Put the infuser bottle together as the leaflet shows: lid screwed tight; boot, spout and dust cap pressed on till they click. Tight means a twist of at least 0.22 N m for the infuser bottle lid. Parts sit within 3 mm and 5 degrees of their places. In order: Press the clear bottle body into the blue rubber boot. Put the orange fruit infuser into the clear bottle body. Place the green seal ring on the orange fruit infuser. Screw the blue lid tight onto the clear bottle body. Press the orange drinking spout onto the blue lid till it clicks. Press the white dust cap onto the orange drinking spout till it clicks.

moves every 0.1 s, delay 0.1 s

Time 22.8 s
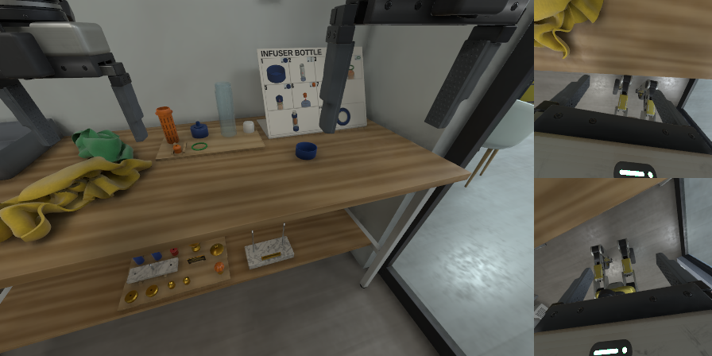C537 R530520298500600500599500511110e594499290 L440531313500600500599500510110e391509270 E494537

hold
R500499500 L500499500
R500495500e500495500 L500495500e500495500
R500490500e500490500 L500490500e500490500
R500486500e500485500 L500486500e500485500
R500482500e500482500 L500482500e500482500
R500478500e500479500 L500478500e501479500
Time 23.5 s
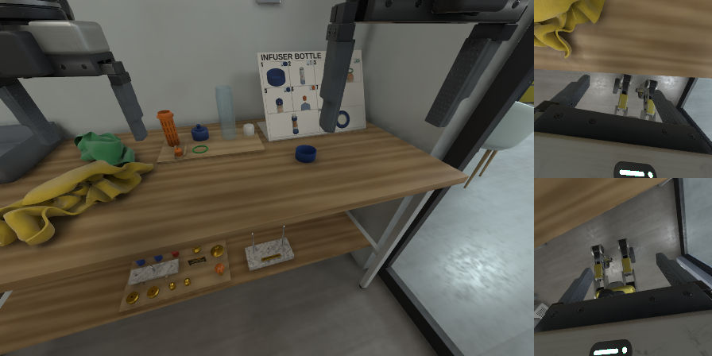C537 R530520298500600500599500511110e594499290 L440531313500600500599500511110e391509270 E494537

R500474500e498477500 L500474500e502477501
R500475500e499477500 L500475500e501477501
R500477500e499477500 L500476500e501477500
R500479500e500479500 L500478500e500478500
R500480500e500480500 L500480500e500480500
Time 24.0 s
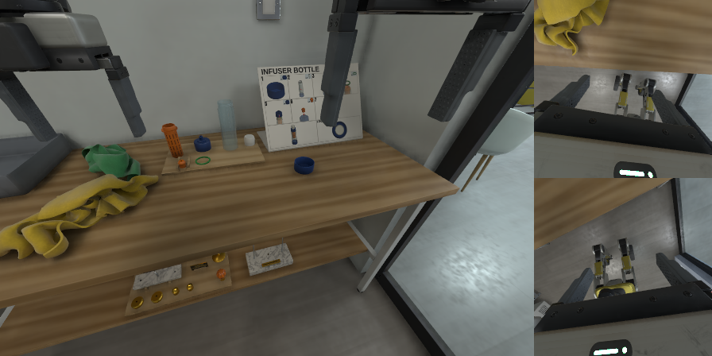C537 R530519298500600500599500511110e593498290 L440530313500600500599500511110e391508271 E494537

R500480500e500480500 L500481500e500480500
R500480500e500480500 L500481500e500480500
R500481500e500480500 L500481500e500480500
R500480500e500480500 L500480500e500480500
R500480500e500480500 L500480500e500480500
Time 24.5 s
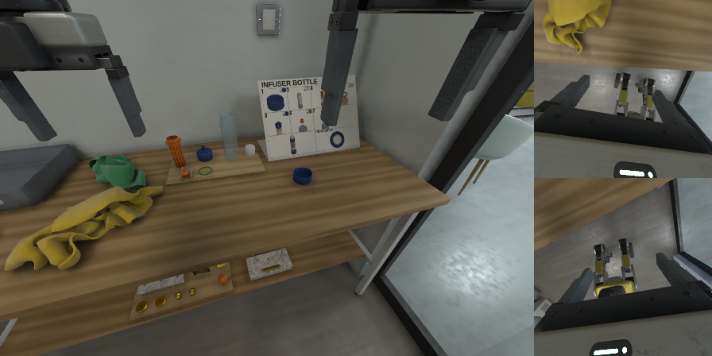C537 R530519298500600500599500511110e593498290 L440530313500600500599500510110e391508271 E494537

R500480500e500480500 L500480500e500480500
R500481500e500480500 L500481500e500481500
R500481500e500481500 L500481500e500481500
R500482500e500481500 L500481500e500481500
R500480500e500480500 L500480500e500480500
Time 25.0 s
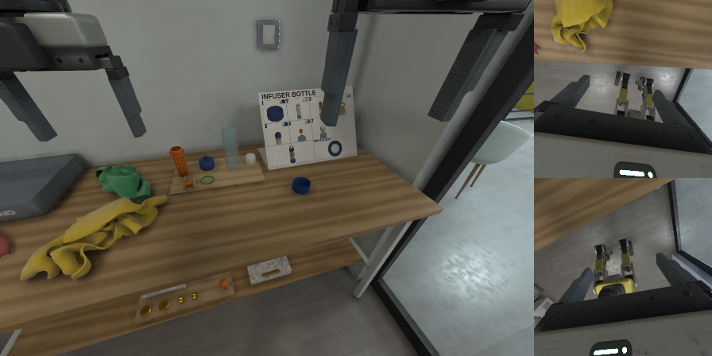C537 R530518298500600500599500511110e593498290 L440530313500600500599500510110e391508271 E494537

R500479500e500479500 L500479500e500479500
R500479500e500479500 L500479500e500479500
R500480500e500480500 L500480500e500480500
R500481500e500481500 L500481500e500481500
R500481500e500481500 L500481500e500481500
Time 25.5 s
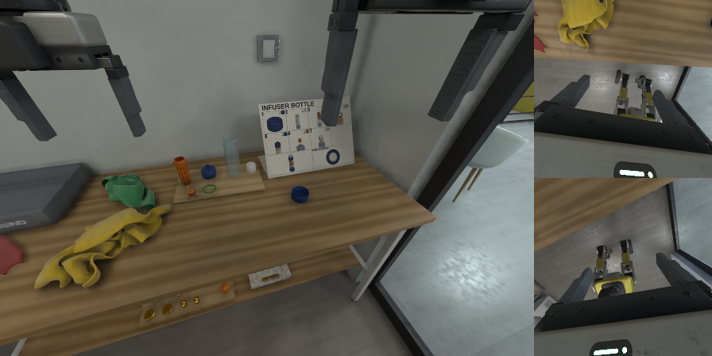C537 R530518298500600500599500511110e593498290 L440530313500600500599500511110e391508271 E494537

R500481500e500481500 L500481500e500481500
R500481500e500481500 L500481500e500481500
R500482500e500481501 L500482500e500481500
R500483500e501481501 L500483500e499481500
R500486500e502482500 L500486500e498482499
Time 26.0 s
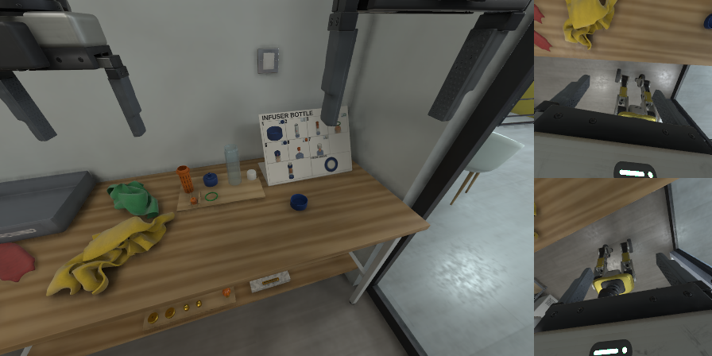C537 R530519298500600500599500511110e593498290 L440530313500600500599500510110e391508271 E494537

R500490500e501487500 L500490500e499487499
R500495500 L500495500
hold
hold
hold
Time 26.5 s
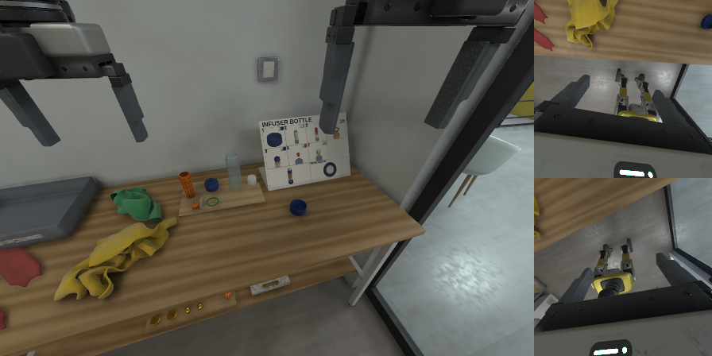C537 R530520298500600500599500511110e594499290 L440532313500600500599500511110e391509270 E494537

hold
hold
B502500495
B508500484
B515500469
B522499455
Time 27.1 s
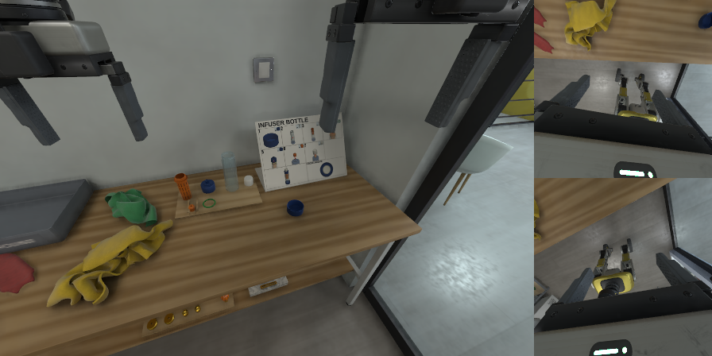C537 R530520298500600500599500511110e593499291 L440531313501600500599499510110e391509269 E494537

L501501502 B528498444
R502500500 L502500501 B533498435
B535498429
B536498426
B536498426
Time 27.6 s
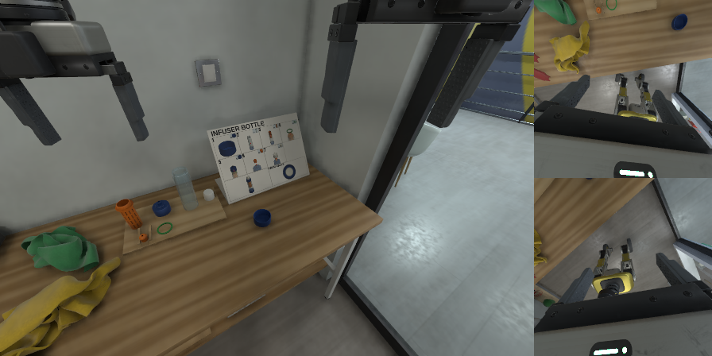C537 R531520298500600500599500511110e592499290 L440531313500600500599500511110e390509265 E494537

B535498430
B531498437
B526498447
B520499459
B513499472
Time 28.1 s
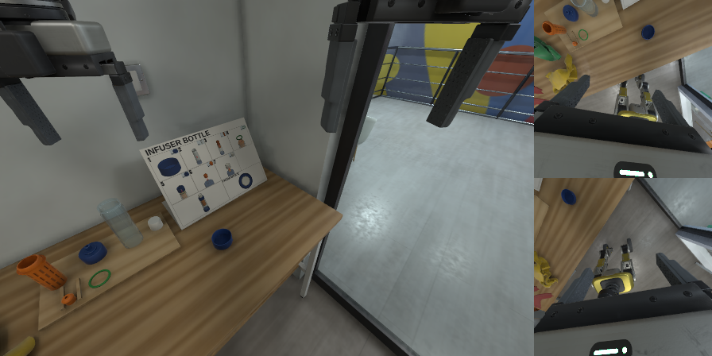C537 R530520298500600500599500511110e593499290 L440531313500600500599500511110e390509267 E494537

B506500487
R498500499 L498499498
hold
hold
R501500501
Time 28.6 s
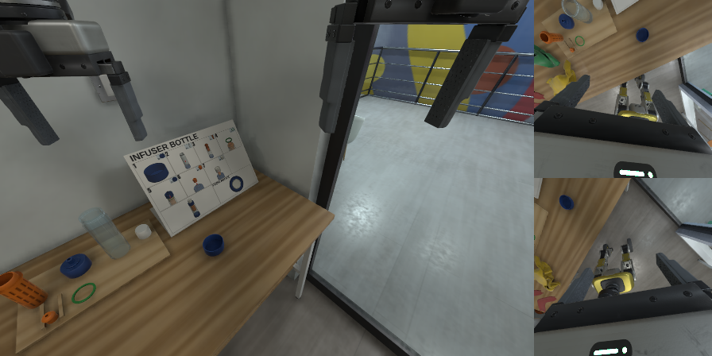C537 R530520298500600500599500511110e594499290 L440531313500600500599500511110e391509271 E494537

hold
hold
L500500500
hold
hold
hold
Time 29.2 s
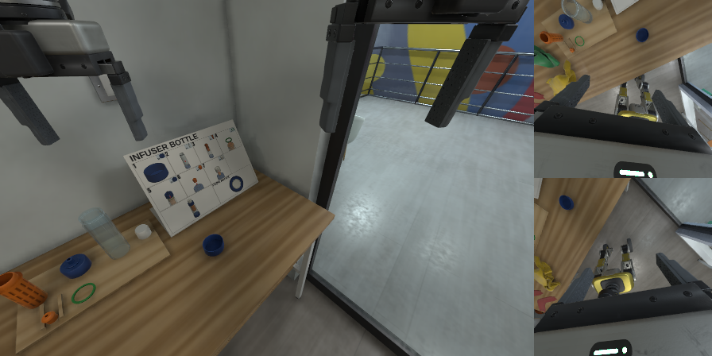C537 R530520298500600500599500511110e594499290 L440531313500600500599500511110e391509270 E494537

E505501
E527507
E559515
E591524
E610529
E610529
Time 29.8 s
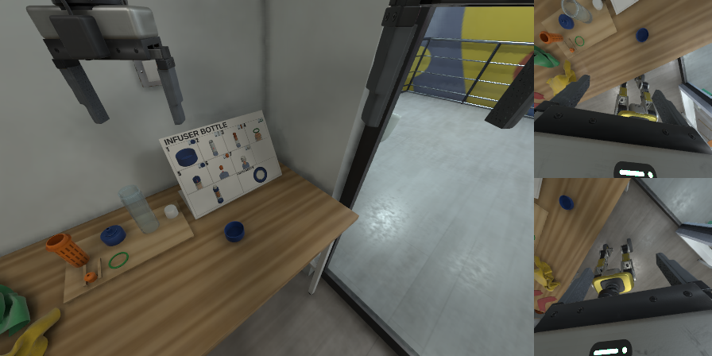C540 R543519291500600500600500491110e604498271 L457530323500600500600500491110e401508291 E505540

E590523
E556514
hold
hold
hold
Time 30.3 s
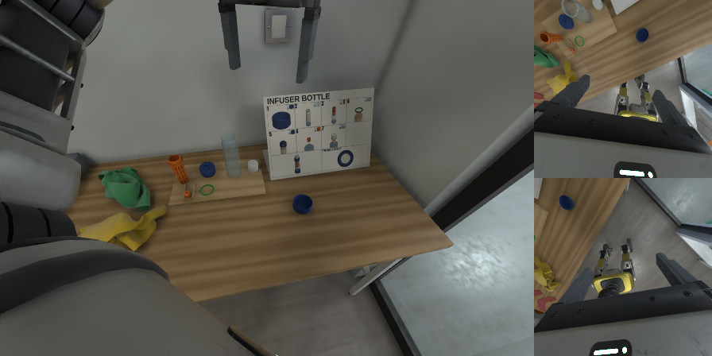C546 R566517269500600500587500451110e612495225 L501528334500600500587500450110e436505328 E530547

hold
hold
hold
R498511507504497500475e502502497 L495509508500498500472e492499498
R496523515508493500500e505508497 L490519517500497500500e483498495
R494532522512490500500e508516499 L485528524500496500500e478499493
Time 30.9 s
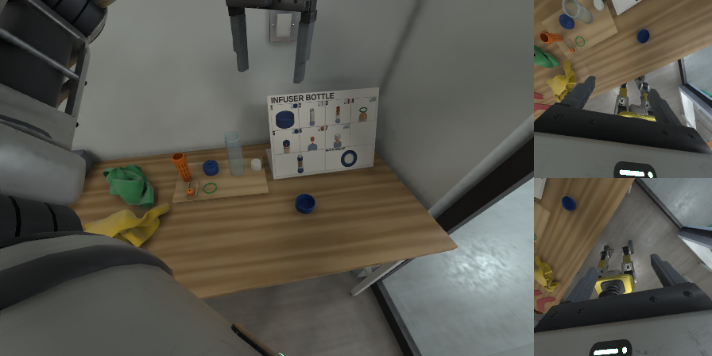C547 R565520270500600504588502452085e612496224 L500530336500600500587500451082e436505328 E530547

R493537525514489501500e510521500 L483533529500495500500e479504495
R493539526515488501500e510523500 L481537532500494500500e482512498
R492539527515488501500e509524500 L481538533500493500500
R491539527515488501500 L481537532500493500500
R492538526516488500500 L481537532501494500500
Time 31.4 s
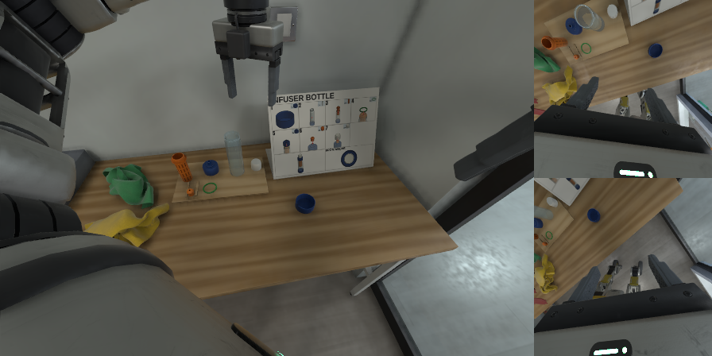C547 R561540284496596528596512474085e617506224 L491548352500600499592500461082e426509326 E530547

R492538526516488500500 L481537532501494500500
R492538526515488501500 L481537532500494500500
R491538526515488501500 L481537532500494500500
R491538526515488501500 L481537533501494500500
R491538525516488501500 L481537532501494500500
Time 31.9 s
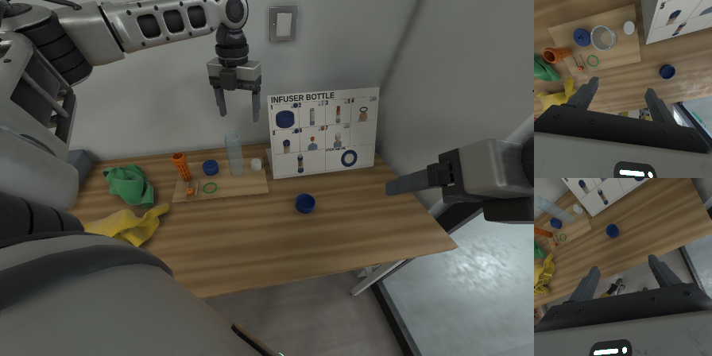C547 R557560297486585552599517500085e620521224 L481568369500600499596500471082e423518327 E530547

R492538525516488500500e502529497 L482536531501494500500e501508501
R492538525515488500500 L484532528500494500500e507510504
R491538525515488500500 L487526524500495500500
R492539525515488501500 L491519516
R492537525516488501500 L495509509501498500500
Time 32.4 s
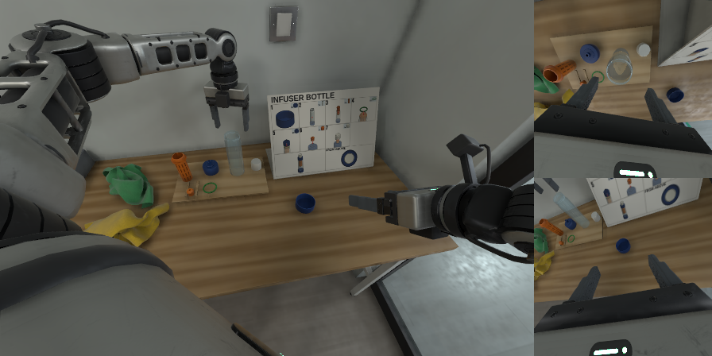C547 R552580311471568568595514527085e620538224 L472585384500600499598500481082e425525329 E530547

R492537524516488501500 L497505504
R491537524515488500500 L499502503
R492536523514489500500
R493534520513490500500 L500500500
R495526515510492500500
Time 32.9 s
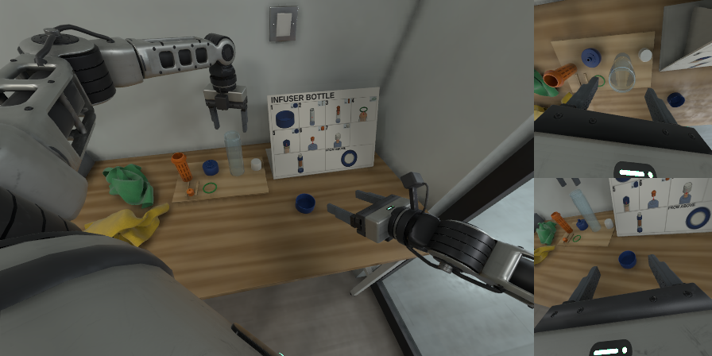C547 R547599323455548575587504549085e616554226 L471587386500600500598500482082e427526329 E530547

R497517511507495500500 L500500500
R499508506
hold
hold
hold
L499514500
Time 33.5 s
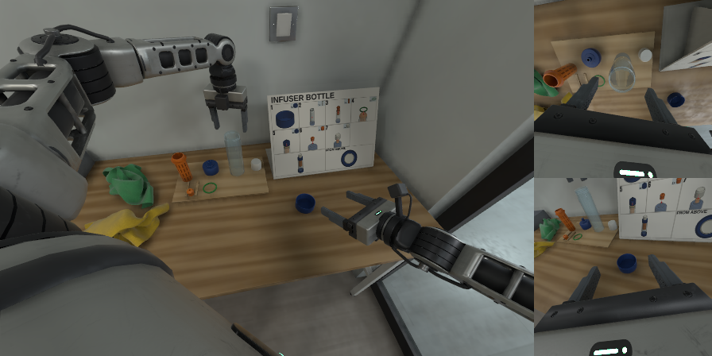C547 R546605327450541576583500555085e613560229 L471587386500600500598500482082e426526329 E530547

L499527500
L499535500
L500534501
L499531500
L499525500
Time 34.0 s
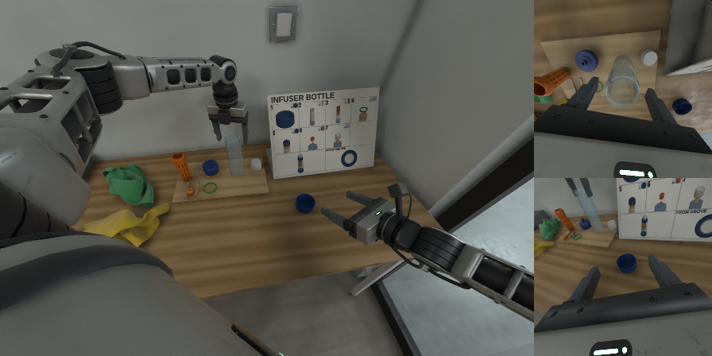C547 R546605327450541576584500555085e613560229 L471600386500600500598500482082e428531330 E530547

L499515500
hold
hold
L500499500500500500460
L500499500500500500460
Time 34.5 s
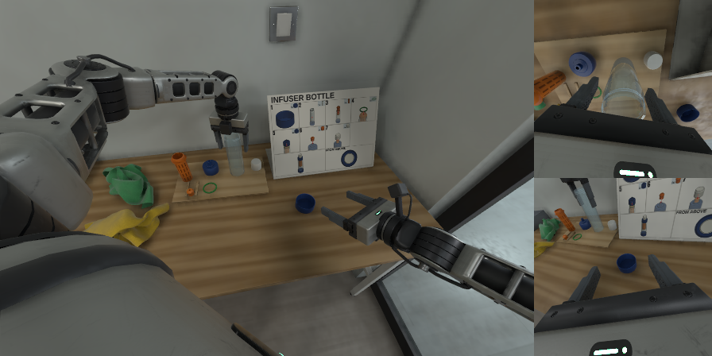C547 R546605327450541576584500555085e613560229 L470607386500600500598500482082e428534330 E530547

L500500500500500500460
L500500500500500500490
L500500500500500500490
L500500500500500500490
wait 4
L503488497500503500500
L507477492500505500500e496487500
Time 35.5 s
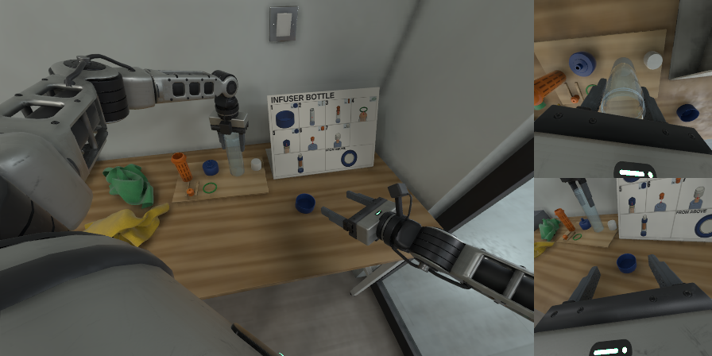C547 R546605327450541576584500555085e613560229 L471607386500600500598500482056e428534330 E530547

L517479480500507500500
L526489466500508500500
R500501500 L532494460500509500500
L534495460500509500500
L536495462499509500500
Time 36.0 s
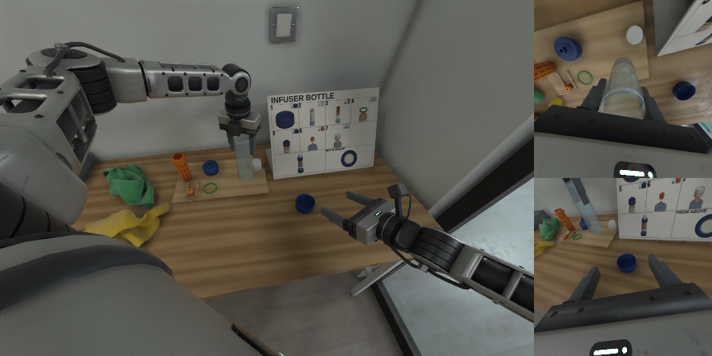C547 R546606327450541576584500555085e613560229 L482599371500600501595500468056e425530329 E530547

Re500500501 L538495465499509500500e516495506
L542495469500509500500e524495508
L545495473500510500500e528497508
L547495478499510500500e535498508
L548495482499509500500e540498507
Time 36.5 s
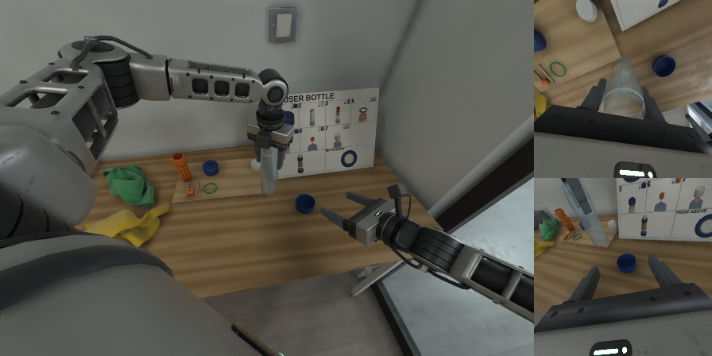C547 R546606327450541576584500555085e613560229 L504597354499600500588501452056e435529332 E530547

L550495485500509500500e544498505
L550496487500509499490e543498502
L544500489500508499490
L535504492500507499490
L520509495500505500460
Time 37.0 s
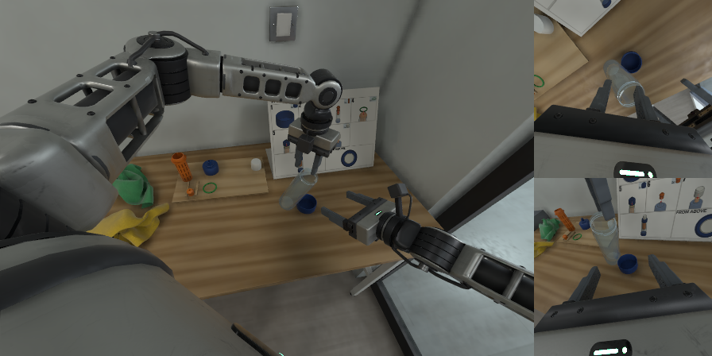C547 R546605327450541576584500555085e613560229 L529595347499600500579500439040e458527334 E530547

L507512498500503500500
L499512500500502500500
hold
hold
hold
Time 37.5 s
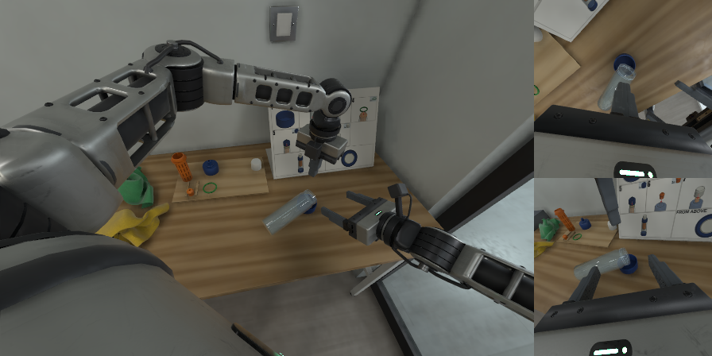C547 R546605327450541576584500555085e613560229 L533599346500600500576500435000e463530334 E530547

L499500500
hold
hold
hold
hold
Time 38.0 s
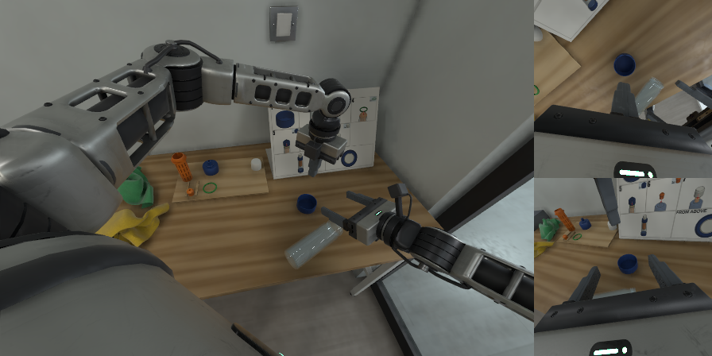C547 R546605327450541576584500555085e613560229 L532599346500600500576500435000e463530334 E530547

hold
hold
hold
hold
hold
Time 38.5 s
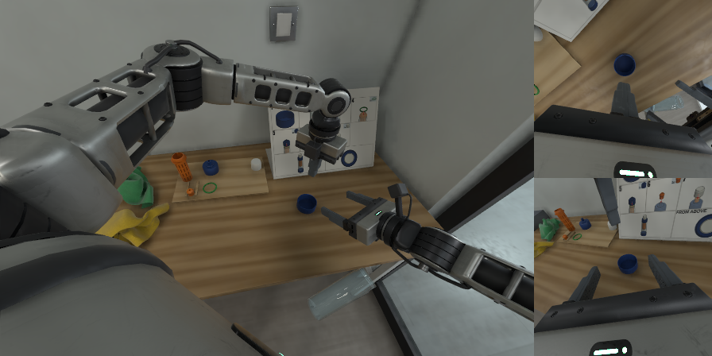C547 R546605327450541576584500555085e613560229 L532599346500600500576500435000e463530334 E530547

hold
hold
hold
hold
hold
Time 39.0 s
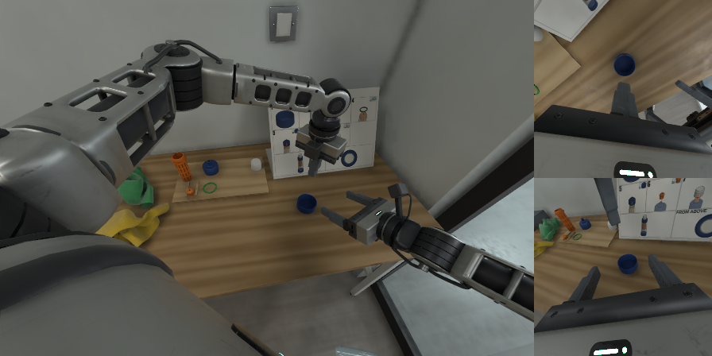C547 R546605327450541576584500555085e613560229 L532599346500600500576500435000e463530334 E530547

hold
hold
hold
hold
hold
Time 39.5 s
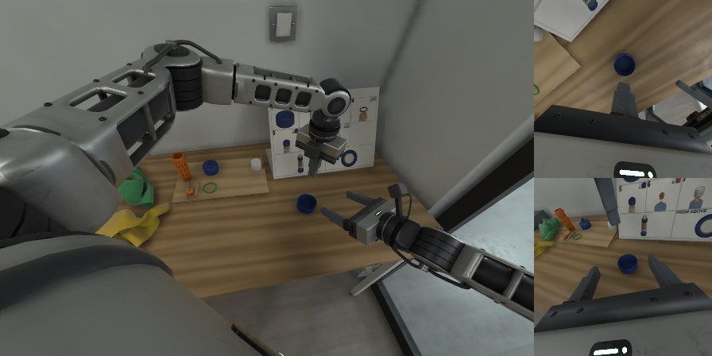C547 R546605327450541576584500555085e613560229 L532599346500600500576500435000e463530334 E530547

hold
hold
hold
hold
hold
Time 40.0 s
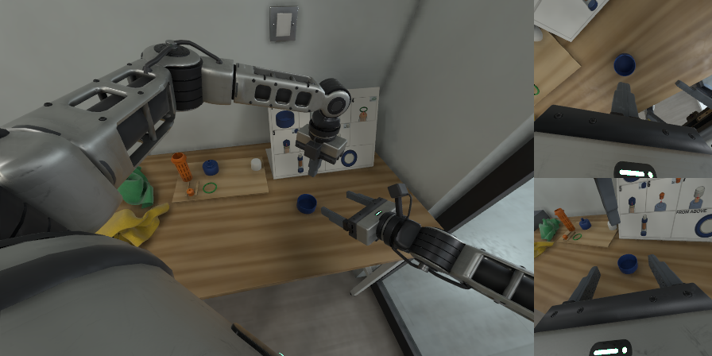C547 R546605327450541576584500555085e613560229 L532599346500600500576500435000e463530334 E530547

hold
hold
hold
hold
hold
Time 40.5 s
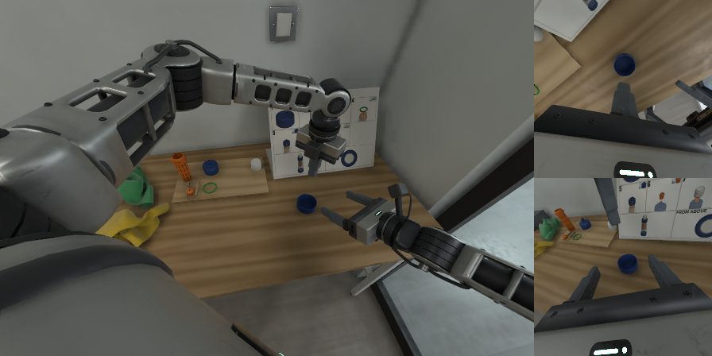C547 R546605327450541576584500555085e613560229 L532599346500600500576500435000e463530334 E530547

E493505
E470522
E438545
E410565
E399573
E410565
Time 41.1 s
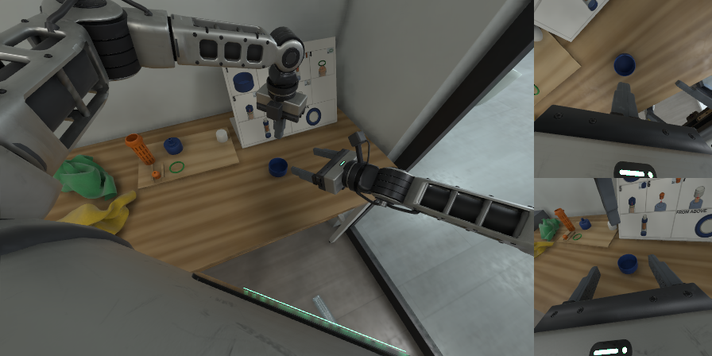C557 R519602338432541561567500575085e609556261 L501595353500600500590500457000e437526323 E515558

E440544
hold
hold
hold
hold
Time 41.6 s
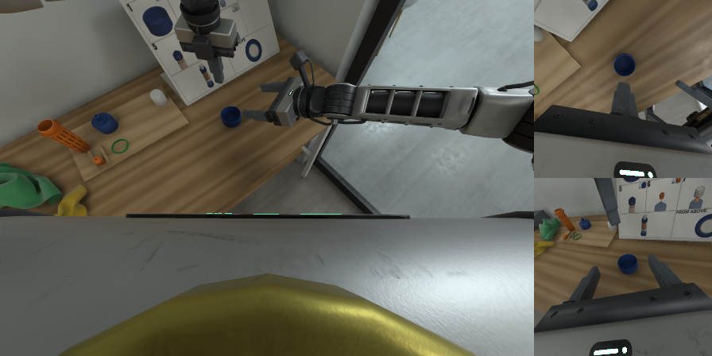C568 R491599343419541541545500589085e598553292 L470592353500600500598500482000e416523307 E500569

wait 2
R513504494497502498500 L497488495503500499540
R528508486494504495500 L495476489505500499540
R541511479491506492500 L493466485507501498540
R547513476489507491500 L492463483508501498524
R550515475488507490500 L491462482509501498500e474480482
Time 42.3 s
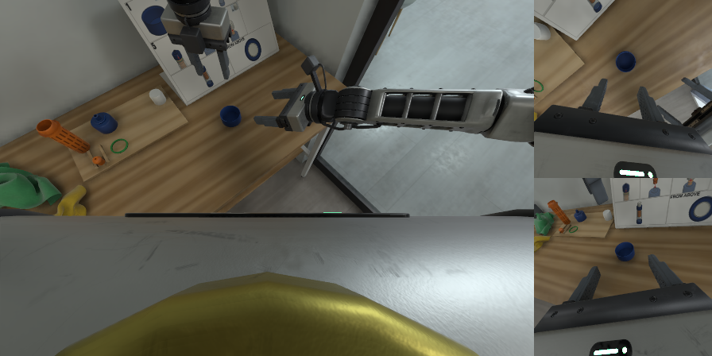C569 R501602338424550541549504587085e605549287 L468583349502600506598499482055e409519304 E500569

R550515474487507490500 L491462482508502498500e476480481
R551516474487508490500 L491461482508502498500
R550517473488508490500 L491461482508501498500
R549520471488507489500 L491461482508501498500
R547522470487508489500 L491461482508501498500
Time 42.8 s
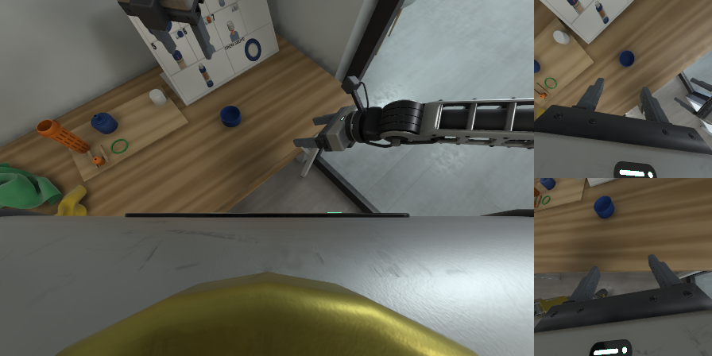C569 R528610324440571538563512577085e619538275 L463563339506597523598499479064e396510293 E500569

R545526469487508490500e512489479 L491461482508501498500
R542528468488507490500 L492461482508501498500
R539530467489507490500 L491461482508501498500
R536533465489507491500 L491461482508502498500e488489478
R533536464490506491500 L491461483508502498500e489489478
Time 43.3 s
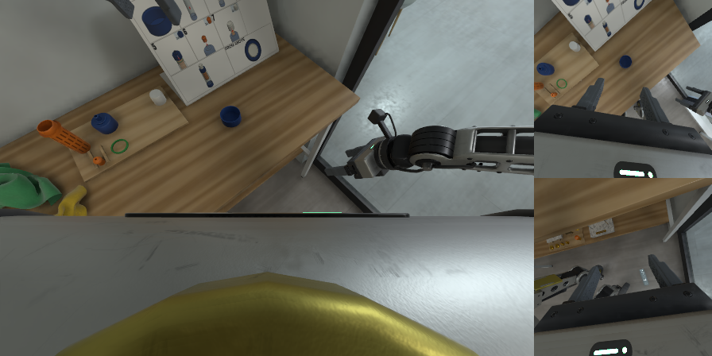C569 R551624307460587527575515565085e625534263 L458542330510592538597498477064e387504282 E500569

R529538464490506492500 L492461483508501498500
R526539465490506492500 L491461482508501498500
R524539464491506492500 L491461482508501498500
R523540464491506492500 L491461482509501499500
R523540464491506492500 L492460482509501498500
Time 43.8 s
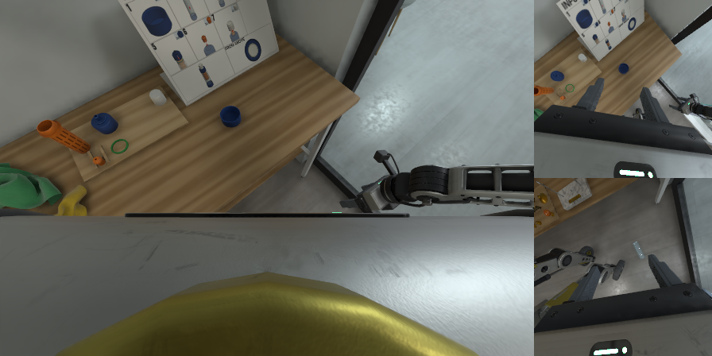C569 R566644288476596514584514553085e625539260 L453521320515585551597499474064e381500270 E500569

R523540464491506492500 L492460482508501498500
R523539464490506492500 L491460483508501498500
R523539464490506492500 L491461483508502498500e497493485
R523539464491506492500 L492463483508501498500e498493486
R523539464491506492500 L493470486506501499500e499494490
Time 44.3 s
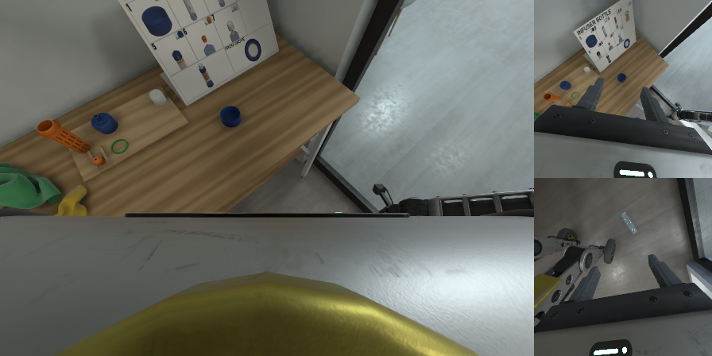C569 R579665269491600499591509541085e621550261 L449499310519575564596499471064e379497262 E500569

R522538464491505492500 L496479491504501499500
R521537466491505493500 L498490496
R520534468492505493500 L499497499501500500500
R516526475494504495500
R510517483496503496500
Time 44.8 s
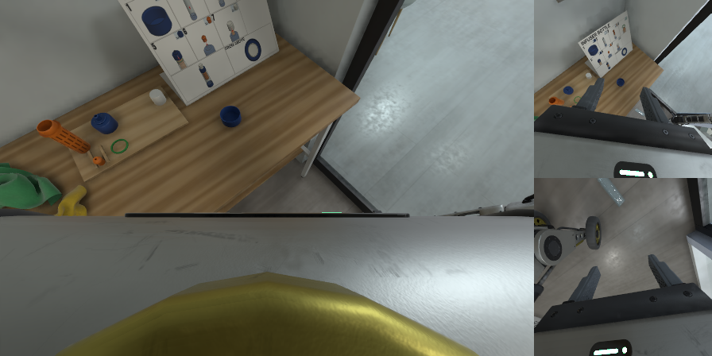C569 R590686250503599483595502531085e613564262 L446490306521570568595500470064e378495260 E500569

R505508492
R501503497499500499500
hold
hold
B500500501
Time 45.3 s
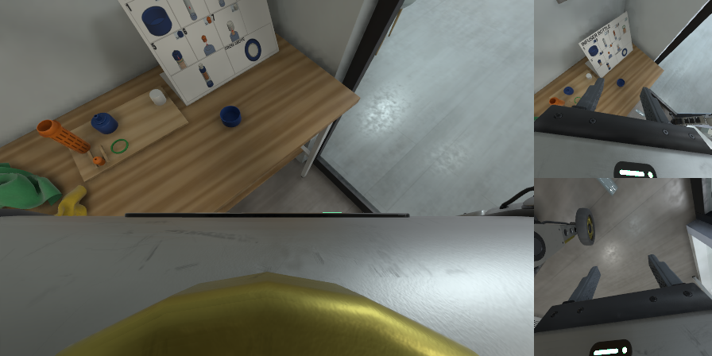C569 R593690245506598479596500528085e610568261 L446490306521570568595500470064e378495260 E500569

B499500507
B496500519
B493500533
R500499500 L499499498 B491500546
R500499501 B489499557
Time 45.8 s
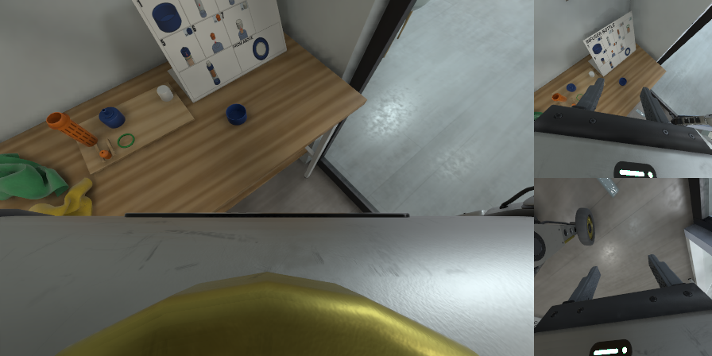C569 R593690245506598479596500528085e610568261 L446490306521570568596500470064e378495259 E500569

B487499566
L500500499 B486499572
B486499575
L499500500500499500500 B486499576
B486499574
